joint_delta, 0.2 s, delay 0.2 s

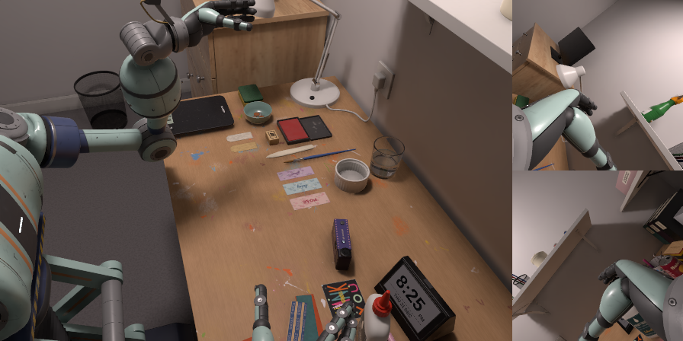R joints 11 26 19 141 48 -58 86, 495 -249 299, 55 83 1, 83 -55 10, 96, tips 15 -12 123, 21 106 124, 4 106 125, -13 107 122. L joints 56 21 -8 131 -5 -100 111, 569 289 455, 95 -32 1, -32 -95 6, 96, tips 15 12 123, 21 -106 124, 4 -100 125, -13 -104 122. Torso joints 260. Camera 358 -503 807, 20 70 -69, 96 -28 0

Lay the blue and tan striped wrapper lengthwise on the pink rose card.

L500500500500500500500476i495500500m502557454r502564447
